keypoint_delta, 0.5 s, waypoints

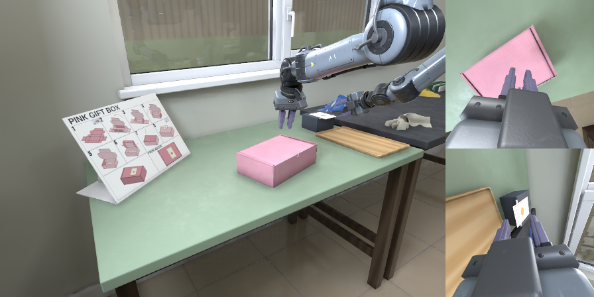R 519 315 1186, -41 45 79, -21 -89 40, 44. L 209 283 915, -4 95 32, 100 4 0, 20. Base. Camera 446, -2 37 93, 100 6 0

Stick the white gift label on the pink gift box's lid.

R499501497498499501499499501 L500500498499501499499501499 B509483480
